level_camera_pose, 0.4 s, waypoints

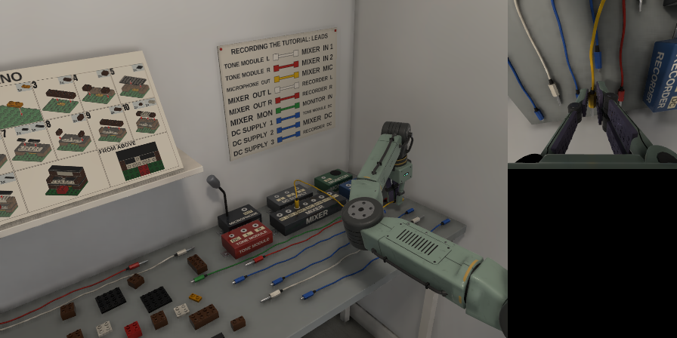R 419 650 1056, 14 98 14, -42 -7 91, 13. Base. Camera 706, -3 43 90, 100 8 0
R605662514514598514458493591013 B500500500

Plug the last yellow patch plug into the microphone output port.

R592644514500596528465473590007
